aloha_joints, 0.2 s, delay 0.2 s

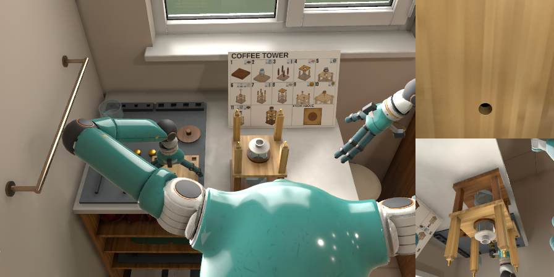R joints 61 86 -21 131 -61 76 79, 328 -171 1133, 14 53 -84, -97 24 0, 126, tips 0 -75 146, 12 74 147, -12 74 147. L joints 81 84 -99 114 -94 57 -37, 375 351 834, 1 -2 -100, 10 -100 2, 126, tips 0 93 134, 12 -93 134, -12 -93 135. Torso joints 485. Base. Camera -471 95 1971, 67 10 -74, 11 -99 -4
[1.415, 1.468, -1.737, 1.993, -1.640, 0.989, -0.648, 1.00, 0.000, 0.093, 0.134, 0.012, -0.093, 0.134, -0.012, -0.093, 0.135, 1.067, 1.508, -0.374, 2.282, -1.065, 1.326, 1.372, 1.00, 0.000, -0.075, 0.146, 0.012, 0.074, 0.147, -0.012, 0.074, 0.147, 0.485, 0.000, 0.000, 0.000]

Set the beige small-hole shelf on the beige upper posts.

[1.427, 1.481, -1.729, 2.007, -1.629, 1.006, -0.650, 1.00, 0.000, 0.068, 0.145, 0.012, -0.072, 0.145, -0.012, -0.071, 0.145, 1.065, 1.509, -0.373, 2.283, -1.064, 1.325, 1.371, 1.00, 0.000, -0.075, 0.146, 0.012, 0.074, 0.147, -0.012, 0.074, 0.147, 0.485, 0.000, 0.000, 0.000]
